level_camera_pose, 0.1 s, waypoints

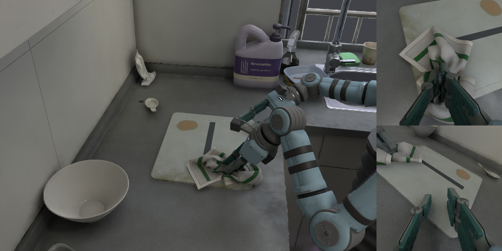R 192 650 960, -86 43 -29, -42 -27 86, 31. L 116 644 744, -45 84 30, 45 -7 89, 3. Camera 680, 0 57 82, 100 -1 0
R548663490414543471458473586031 L529661436455584530545493589003

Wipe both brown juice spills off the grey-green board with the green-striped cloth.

R548665490415545471457475587030 L527662435456585529544492589006
